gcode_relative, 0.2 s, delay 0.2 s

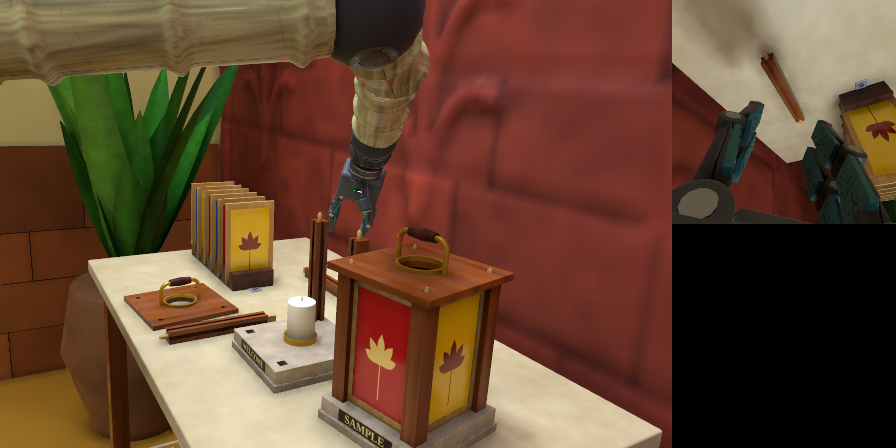R 858 81 944, 15 53 -83, -78 58 23, 52. Base. Camera 223 -915 1233, 50 83 -24, 86 -51 5

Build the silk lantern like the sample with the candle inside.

G91 G1 X4.5 Y9.5 Z-18.2 A-3.2 B-1.9 C7.3 S51.6
